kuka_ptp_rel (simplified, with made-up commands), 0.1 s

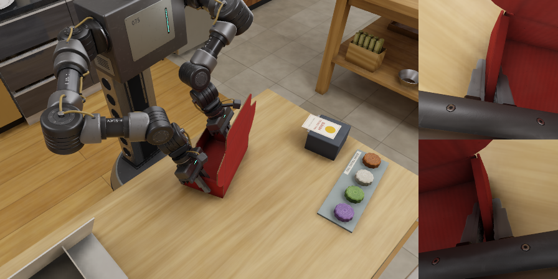R joints 88 45 -100 107 -54 -26 -52, 607 -253 31, 51 16 -84, 29 -96 0, 13. L joints 102 -18 -120 86 -73 -12 33, 541 -40 25, 48 15 -86, 29 -96 0, 9. Torso joints 651. Base. Camera 1062 -727 938, -47 50 -73, 76 65 -3

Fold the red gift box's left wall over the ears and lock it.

R: PTP_REL {A1 0.14, A2 0.09, A3 0.02, A4 0.45, A5 -0.20, A6 -0.21, A7 0.33}
R: GRIP(13.2)
L: PTP_REL {A1 0.82, A2 0.57, A3 0.99, A4 0.64, A5 -0.46, A6 1.06, A7 0.02}
L: GRIP(7.8)
